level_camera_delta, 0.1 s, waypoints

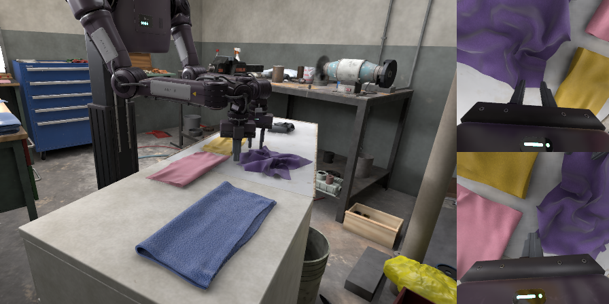R 39 334 875, 0 100 0, 100 0 7, 0. L 117 337 1018, 0 100 0, -99 0 17, 30. Base. Camera 1160, 1 34 94, 100 -4 0

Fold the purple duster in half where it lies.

R501506499500500500504 L501504500 B500500500
